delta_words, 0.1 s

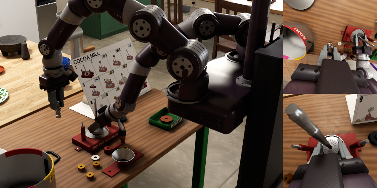R -189 863 1392, -59 70 40, 57 1 82, 51. L -302 669 1224, 0 100 0, 65 0 76, 20. Base. Camera 1786, 0 45 89, 100 0 0

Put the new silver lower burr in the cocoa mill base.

R right 3 down 3 away 1 tipaway 0 close 12 L right 0 tipaway 0 close 8 B500500500
